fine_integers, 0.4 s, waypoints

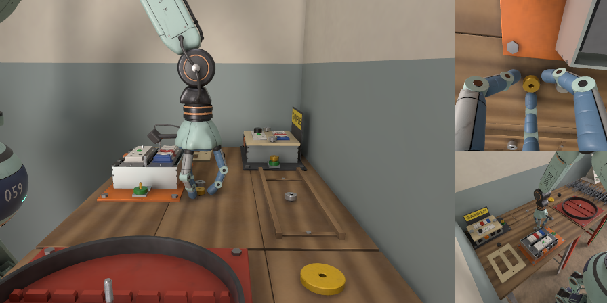R 461 -18 16, 0 0 -100, 49 87 0, 34, tips 0 -25 147, 22 13 146, -22 12 147. Base. Camera 464 -718 271, 8 97 -24, 100 -8 0
46093,-1793,1604,-8016,-30343,-17,3445,0,-2505,14680,2196,1269,14642,-2195,1249,14682,0,0,0

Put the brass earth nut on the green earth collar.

46120,-1830,1516,-8016,-30356,-22,1463,0,-1304,14678,1196,669,14642,-1082,642,14669,5,24,8
